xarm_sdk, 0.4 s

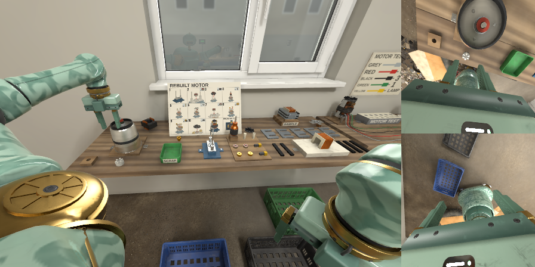R 411 12 123, 1 0 -100, 0 -100 0, 110. L 250 692 175, -2 0 -100, 86 -51 -2, 43. Base. Head 50 32. Camera 197 69 456, 55 65 -53, 77 -64 0
right.set_servo_cartesian([410.5, 12.5, 122.9, -180.0, -0.5, 0.1])
right.set_gripper_position(850)
left.set_servo_cartesian([250.1, 691.7, 175.1, -179.1, 0.6, 59.5])
left.set_gripper_position(331)
base.move(0.0, 0.0, 0.0)
head.move(50.0, 32.0)

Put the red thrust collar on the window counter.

right.set_servo_cartesian([410.7, 12.6, 122.7, -180.0, -0.5, 0.1])
left.set_servo_cartesian([295.2, 751.0, 204.9, -179.0, 0.5, 59.6])
base.move(0.0, -0.1, 0.0)
